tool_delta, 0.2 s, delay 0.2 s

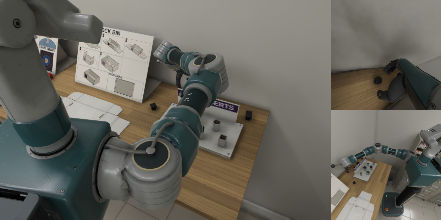R 73 641 885, -1 100 0, 94 1 33, 57, tips 15 11 124, 24 82 125, 6 83 125, -10 40 66, -21 40 59. Base. Camera 1567, -3 66 75, 100 4 0

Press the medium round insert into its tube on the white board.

R502503509500500500490t500505500i500495500m500495500r500500500l500500500 B500500500
